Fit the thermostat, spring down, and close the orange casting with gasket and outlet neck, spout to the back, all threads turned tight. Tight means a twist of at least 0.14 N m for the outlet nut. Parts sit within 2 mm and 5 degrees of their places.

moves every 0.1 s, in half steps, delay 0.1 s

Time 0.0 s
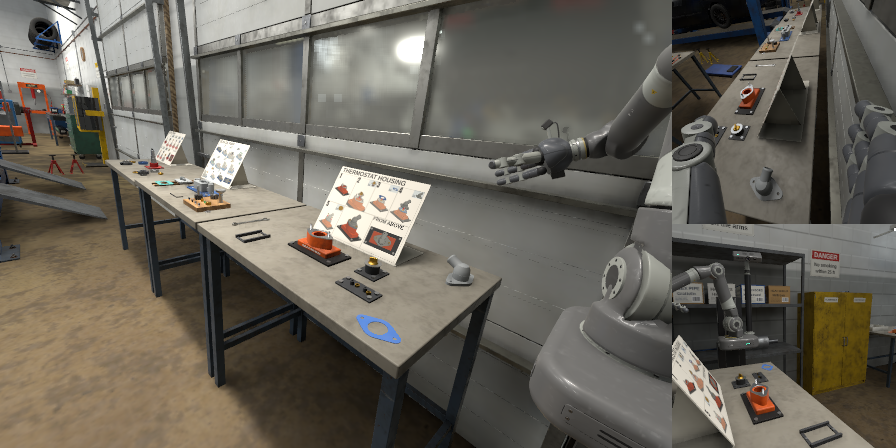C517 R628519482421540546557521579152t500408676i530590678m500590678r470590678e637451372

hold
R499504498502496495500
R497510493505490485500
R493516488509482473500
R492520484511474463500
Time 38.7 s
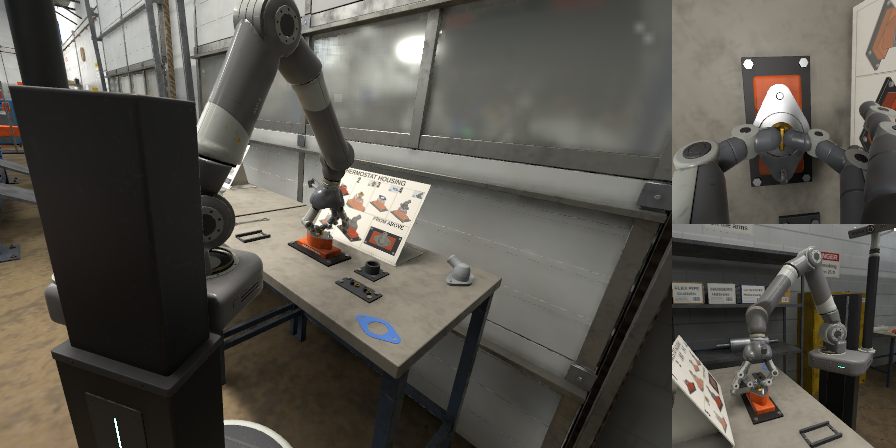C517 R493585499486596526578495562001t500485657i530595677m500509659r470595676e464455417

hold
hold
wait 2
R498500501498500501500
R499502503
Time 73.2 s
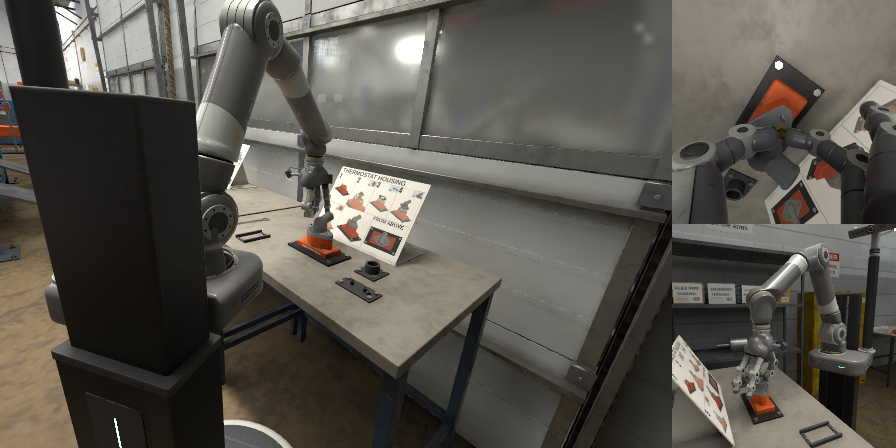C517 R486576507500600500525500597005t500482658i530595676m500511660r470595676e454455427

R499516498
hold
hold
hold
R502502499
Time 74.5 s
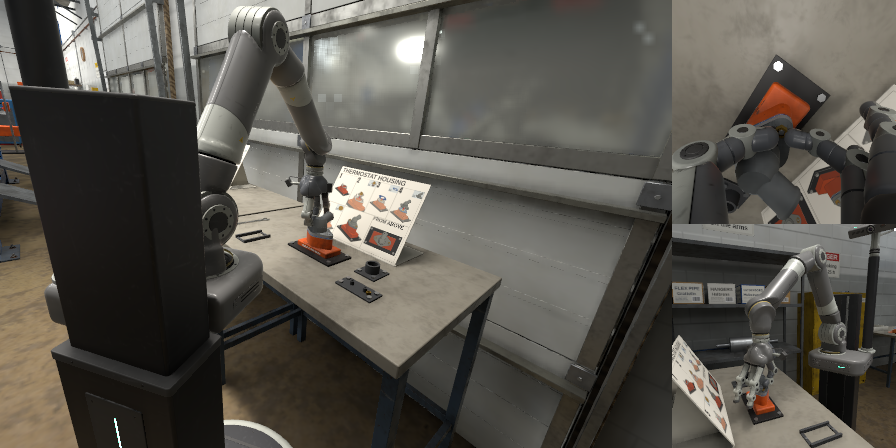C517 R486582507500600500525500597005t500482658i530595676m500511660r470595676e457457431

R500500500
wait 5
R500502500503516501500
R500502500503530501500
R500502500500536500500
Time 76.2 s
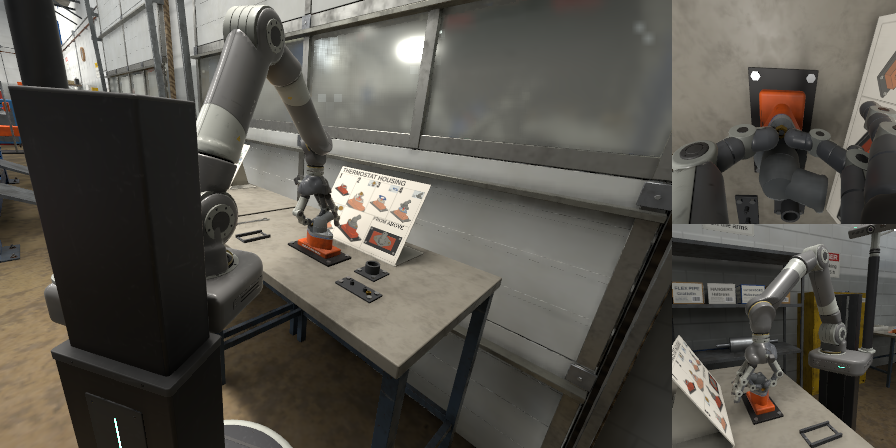C517 R486582507500600501575500566005t500482658i530595676m500511660r470595676e454457432

R502502499500534500500
R500502500500522500500
hold
hold
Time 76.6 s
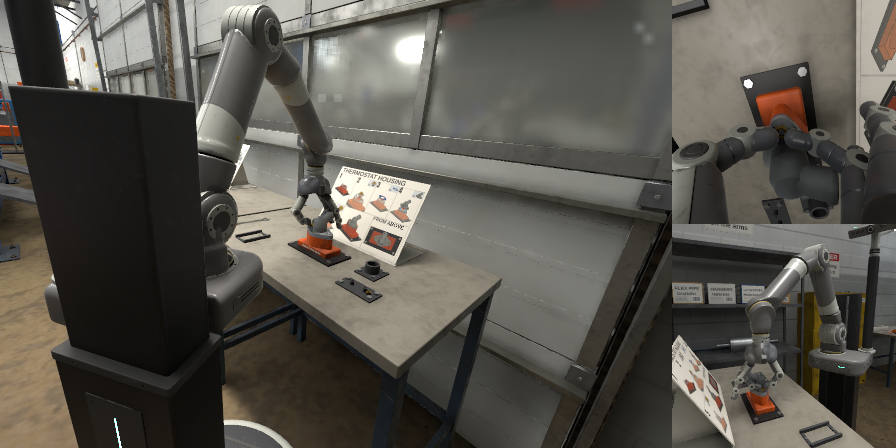C517 R486582506500600501588500547005t500482658i530595676m500511660r470595676e453457432

R500502500500498500500t500503499m500496498
R498502501500494500500t500501499m500499499
R498504501500488500500t500499500m500501500
R498506501498480501500t500497500m500502500
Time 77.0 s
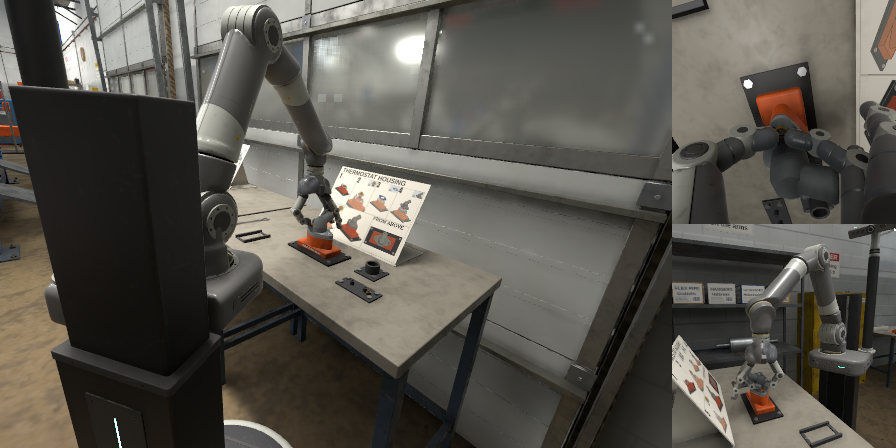C517 R486582506500600501588500548005t500482658i530595676m500511660r470595676e453457432

R499506498498476501500t500496500m500504500
R503508497500474500500t500495500m500505500
R509504490500476500500t500496500i500514492m500508500r500514492
R512502487500480500500i500517491m500506500r500520489
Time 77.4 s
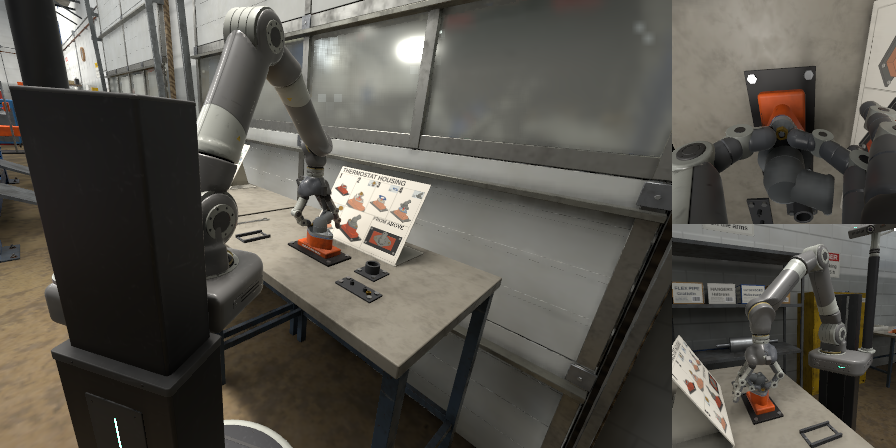C517 R486584506500600500579500562012t500479658i530595676m500514660r470595676e454457432

R510500492500488500500t500501500i500517490m500503500r500520488
Ri500516489r500517488
Ri500512491r500512491
Ri500510492
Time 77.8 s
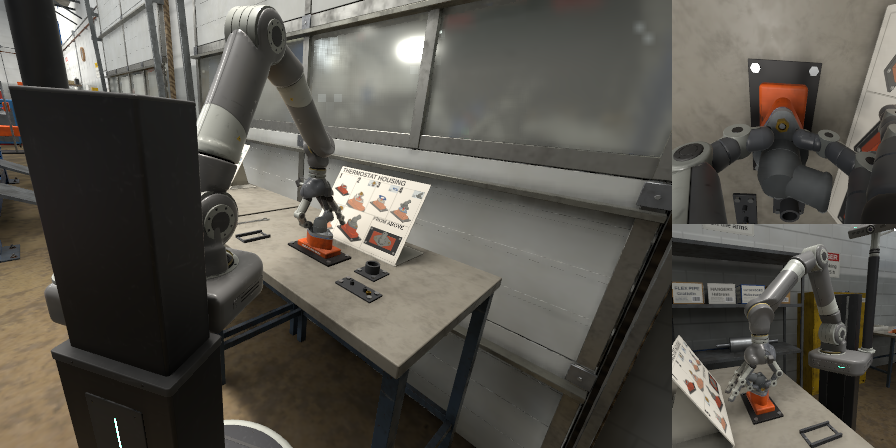C517 R488584504500600500572500569019t500477658i530614666m500520660r470616664e455457431

R503500501i500506495r500504497
R511500511r500501499
R516500519
R502500521
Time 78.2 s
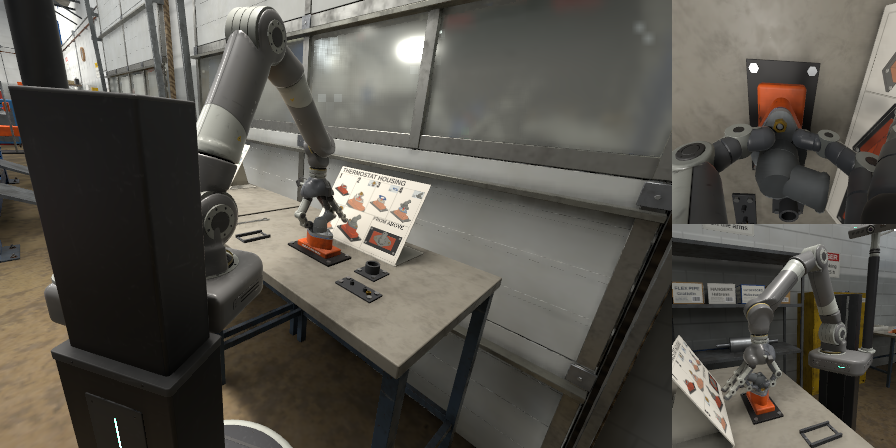C517 R489584505500600500572500569018t500478658i530624658m500520660r470624657e456457432

R481500523r500502498
R472502533t500504499
R476504537t500506499
R472504505
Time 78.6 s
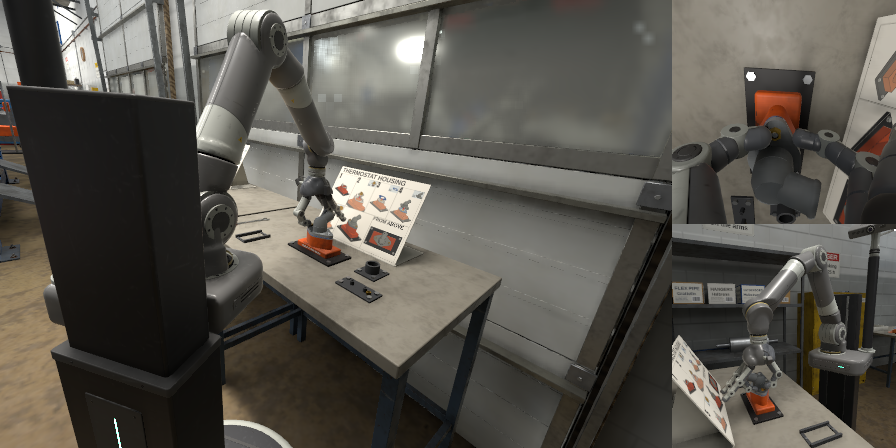C517 R486583509499600500572500569022t500474659i530625657m500520660r470623659e455458435

R464500469t500505499
R483496464t500501499
R514500475t500499500
R527502476
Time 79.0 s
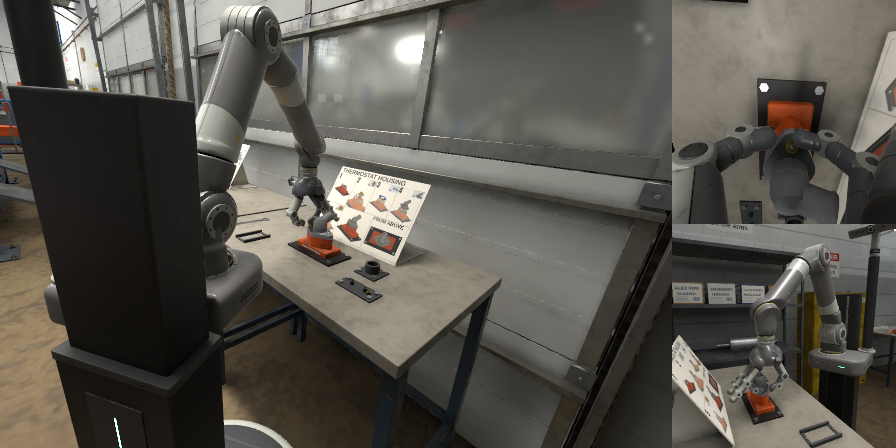C517 R481584507500600500572500569016t500480658i530625657m500520660r470623659e453457432

R525502471
R530502495
R537502528m500496499
R517502536m500498500
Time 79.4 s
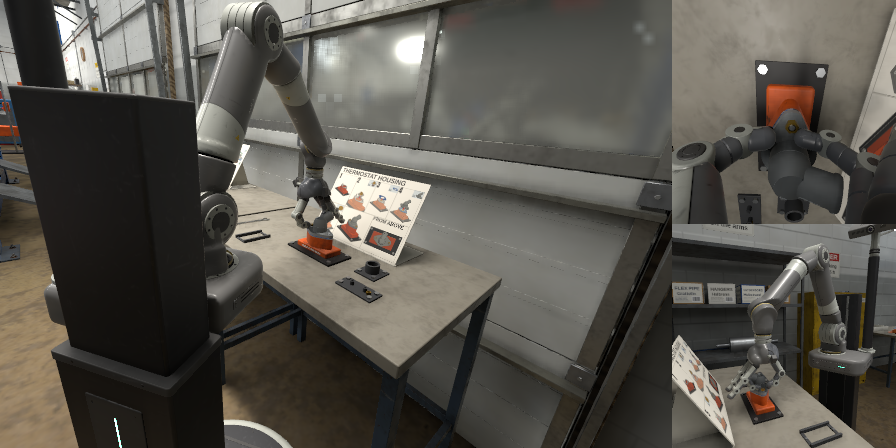C517 R487584503500600500572500569018t500479658i530625657m500521660r470623659e454457431

R486500525m500499500
R472500533
R474504538t500504499
R472504507t500505499m500501500
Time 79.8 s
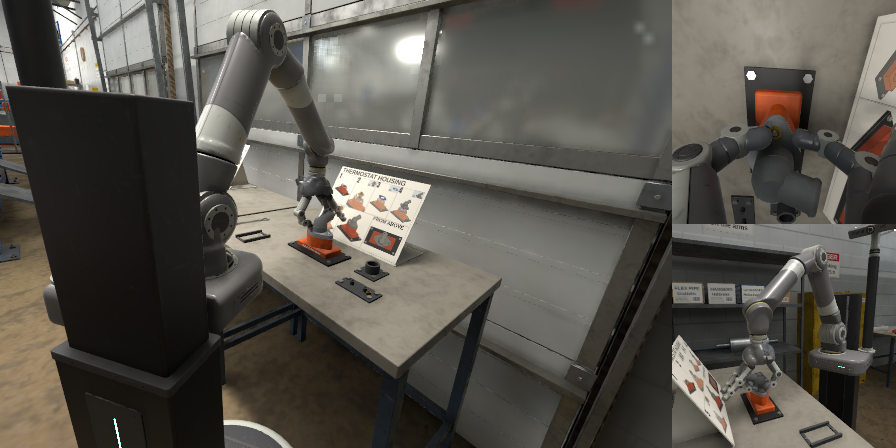C517 R486583509499600500572501569021t500475659i530625657m500519660r470623659e455458435

R464500469t500505499
R483496464t500501500
R514500475
R525504477
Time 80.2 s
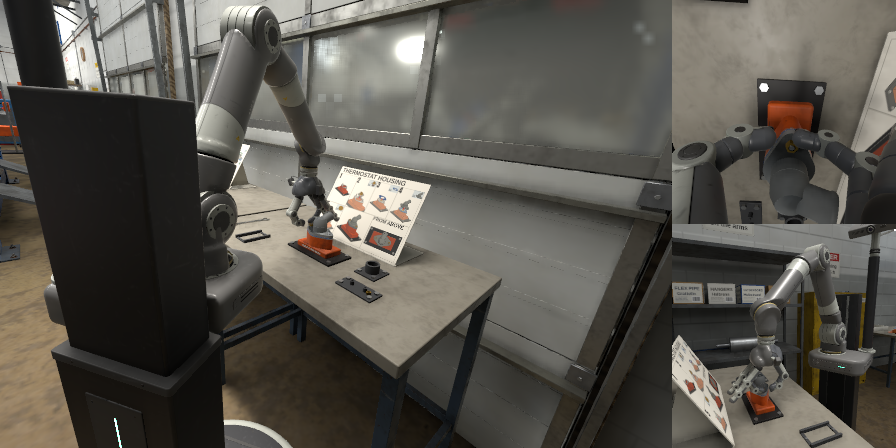C517 R481584507500600500572500569016t500480658i530625657m500520660r470623659e453457432

R528502467t500499500m500499500
R532500494
R537502528m500496499
R517502536
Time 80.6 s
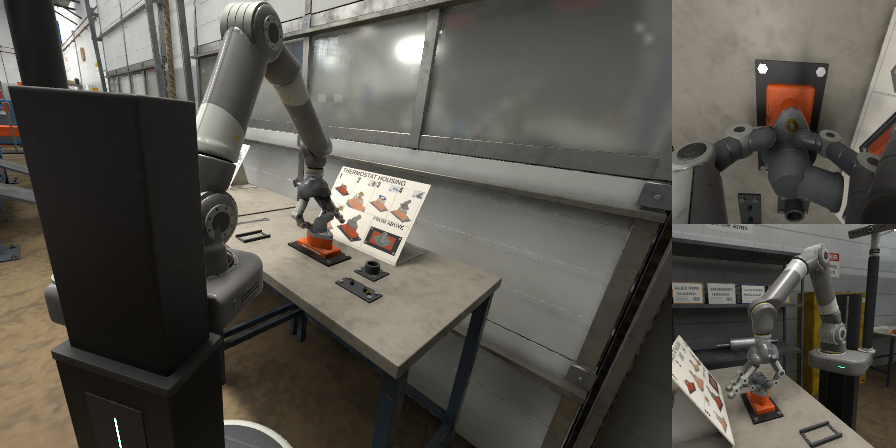C517 R487584503500600500572500569018t500479658i530625657m500520660r470623659e454457431

R486500525m500499500
R472500533
R474504538t500505499m500501500
R471504507
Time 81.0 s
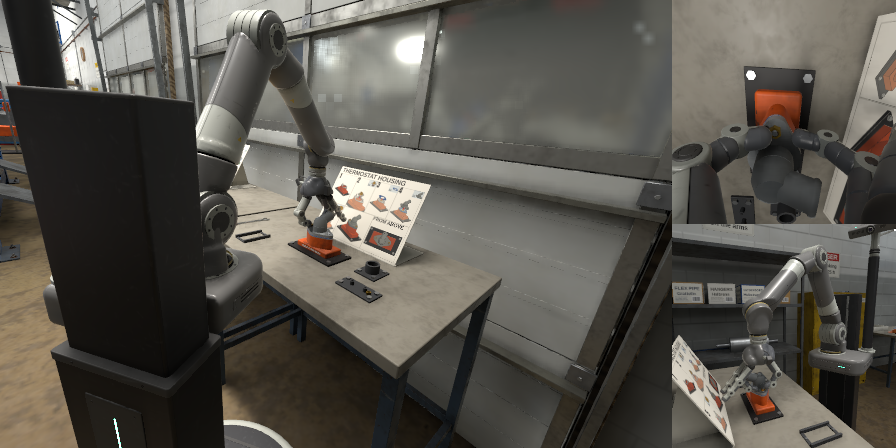C517 R487583509499600500572501569021t500474659i530625657m500519660r470623659e455458435

R464500469t500505498
R483496464t500501499
R514500475
R525502477
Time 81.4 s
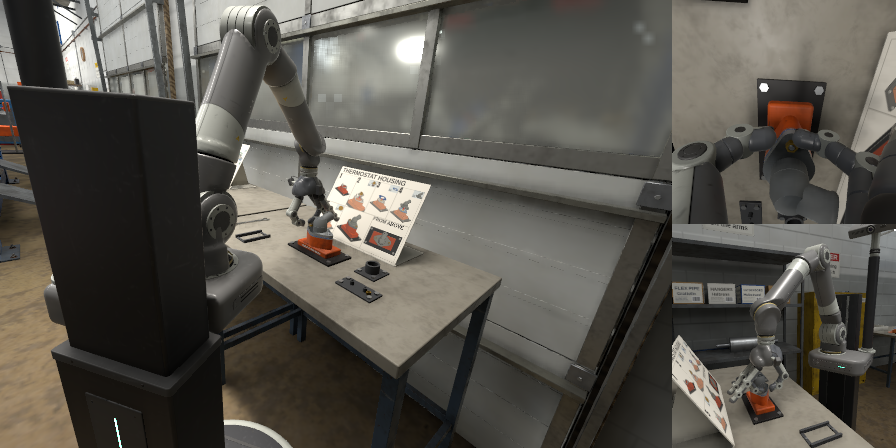C517 R481584507500600500572500569016t500480657i530625657m500520660r470623659e452457432

R528502467t500499501
R532500494m500497500
R538502530
R517502536
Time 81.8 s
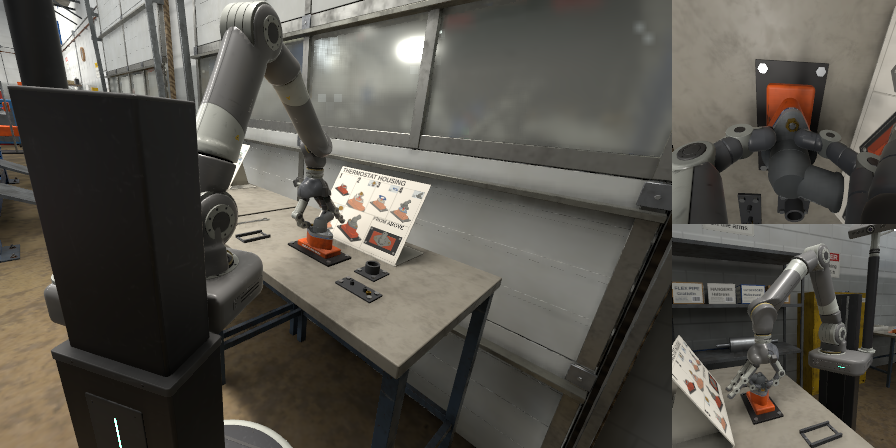C517 R487584503500600500572500569018t500479658i530625657m500521660r470623659e454456431

R486500525
R472502533t500503499
R474504538t500505498
R471504507t500506498
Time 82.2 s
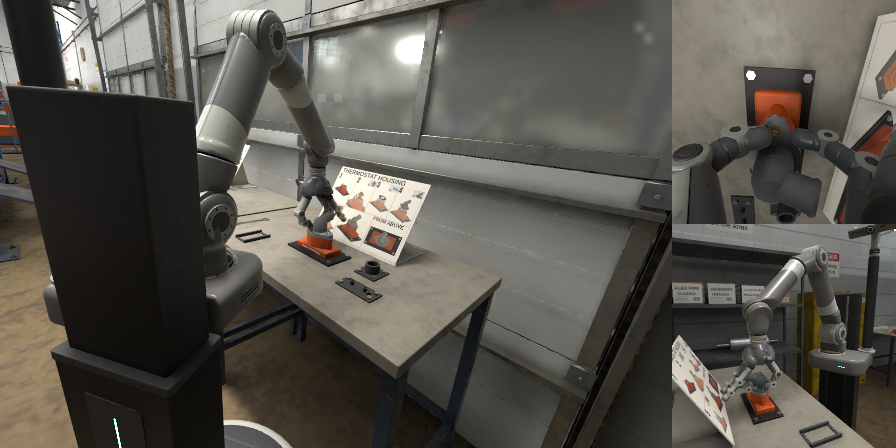C517 R486583509499600500572501569021t500474659i530625657m500519660r470623659e455458435

R464500469
R483496464t500501500
R515500477t500499500
R538502487
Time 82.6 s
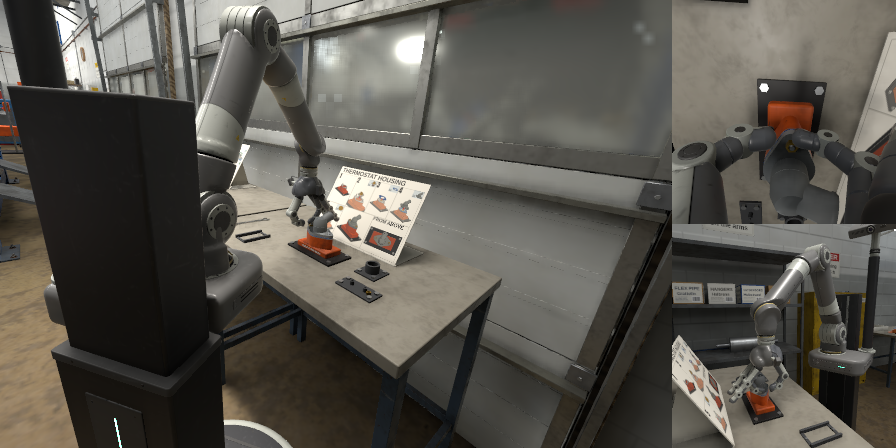C517 R481584507500600500572500569016t500480658i530625657m500519660r470623659e452457432

R545502482
R526500490
hold
hold
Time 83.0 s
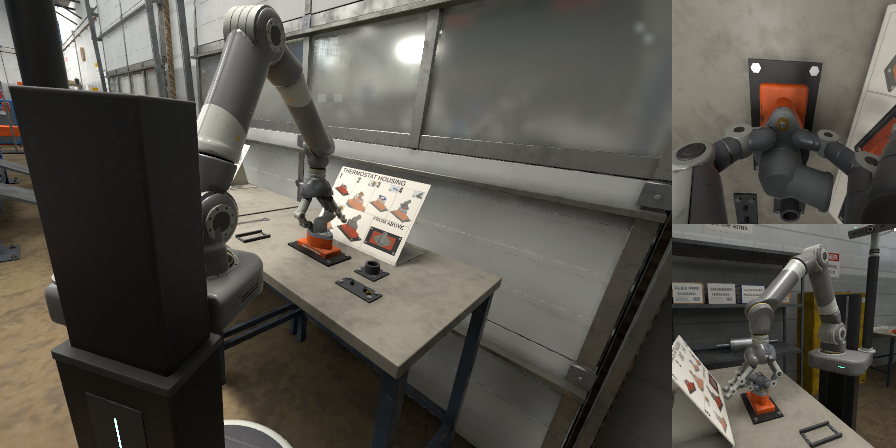C517 R488584504500600500572500569017t500479658i530625657m500519660r470623659e454457432

R502500499
hold
hold
R511500511
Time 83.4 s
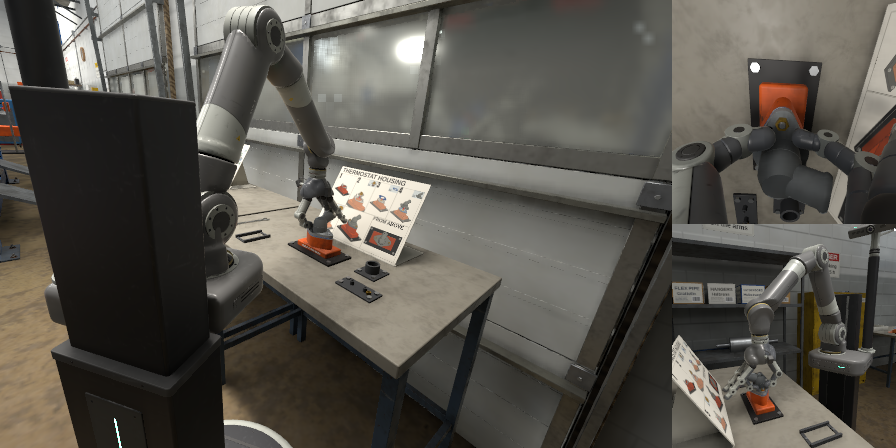C517 R488584504500600500572500569017t500478658i530625657m500519660r470623659e454457432

R517500521
R502500521
R481500523
R472500533502500499500t500504499
